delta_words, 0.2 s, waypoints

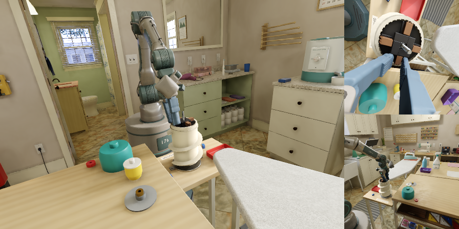R -8 261 635, 12 97 -22, 45 -25 -86, 21. Camera 481, -3 34 94, 100 9 0

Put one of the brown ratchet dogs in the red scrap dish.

R down 4 tipaway 0 close 14
